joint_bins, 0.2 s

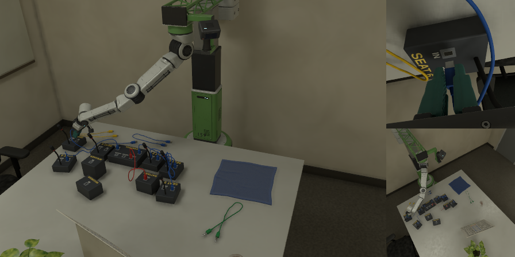R joints 33 55 75 34 -75 -42 35, 651 -608 95, -2 -51 -86, 100 -4 0, 14. Torso joints 561. Base. Camera 2227 836 1314, -79 -33 -51, -36 93 -3

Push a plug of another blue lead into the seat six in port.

129 125 126 125 127 133 134 0 128 128 128 128
